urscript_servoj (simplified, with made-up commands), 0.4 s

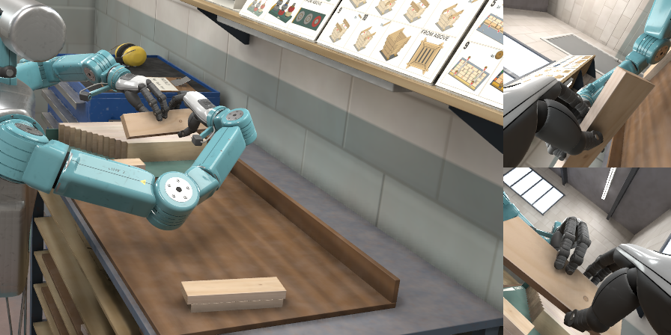R joints 82 17 -49 74 135 -65 -62, 522 57 213, -19 76 -61, -15 60 79, 52, tips 16 13 124, 21 79 125, 4 80 126. L joints 100 61 -71 134 71 -29 13, 469 59 221, 47 -48 -74, -18 77 -62, 12, tips 15 -31 124, 21 -59 125, 4 -59 125. Torso joints 202. Base. Camera -123 -1660 696, 42 85 -31, 90 -42 10
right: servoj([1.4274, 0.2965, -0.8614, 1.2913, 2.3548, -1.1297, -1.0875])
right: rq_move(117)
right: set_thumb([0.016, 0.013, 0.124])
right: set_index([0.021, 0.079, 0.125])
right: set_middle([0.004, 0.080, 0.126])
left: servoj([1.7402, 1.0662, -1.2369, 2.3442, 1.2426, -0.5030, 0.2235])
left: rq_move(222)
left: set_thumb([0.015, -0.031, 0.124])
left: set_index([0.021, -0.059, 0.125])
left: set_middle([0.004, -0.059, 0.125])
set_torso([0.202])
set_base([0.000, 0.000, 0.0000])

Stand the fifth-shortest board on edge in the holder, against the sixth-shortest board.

right: servoj([1.4453, 0.3115, -0.8759, 1.2814, 2.3835, -1.1356, -1.0961])
right: rq_move(103)
right: set_thumb([0.015, 0.009, 0.124])
right: set_index([0.021, 0.082, 0.125])
right: set_middle([0.004, 0.082, 0.126])
left: servoj([1.7375, 1.0657, -1.2380, 2.3443, 1.2387, -0.5021, 0.2245])
left: rq_move(255)
left: set_thumb([0.016, -0.048, 0.119])
left: set_index([0.020, -0.048, 0.121])
left: set_middle([0.005, -0.052, 0.123])
